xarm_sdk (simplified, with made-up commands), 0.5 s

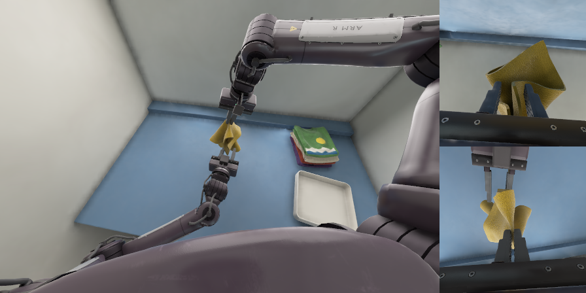R 525 -115 301, 15 17 -97, 24 95 20, 4. L 491 -112 154, 89 -40 -19, 41 91 1, 36. Base. Camera 128 -13 689, 59 -9 -80, -16 -99 0
right.set_servo_cartesian([524.7, -114.8, 301.3, 168.4, 5.9, 164.7])
right.set_gripper_position(34)
left.set_servo_cartesian([491.4, -111.9, 154.3, 178.5, 79.0, 154.2])
left.set_gripper_position(278)
base.move(0.0, 0.0, 0.0)

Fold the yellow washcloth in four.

right.set_servo_cartesian([525.1, -114.8, 301.3, 168.4, 5.8, 164.6])
right.set_gripper_position(35)
left.set_servo_cartesian([490.9, -110.5, 154.3, 178.4, 79.0, 154.1])
